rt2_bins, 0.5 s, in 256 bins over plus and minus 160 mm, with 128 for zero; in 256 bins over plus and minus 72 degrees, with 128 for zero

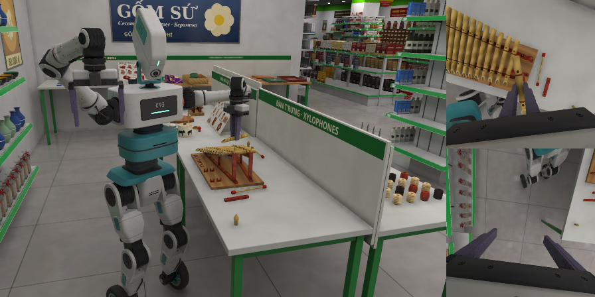R 419 -429 447, 0 0 -100, 50 87 0, 128. L 371 273 246, 0 0 -100, 100 -5 0, 17. Base. Camera 1503 -956 739, -67 68 -31, 71 71 2

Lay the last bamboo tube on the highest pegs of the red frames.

0 128 128 128 128 128 128 0 130 161 94 127 127 86 255 128 128 128
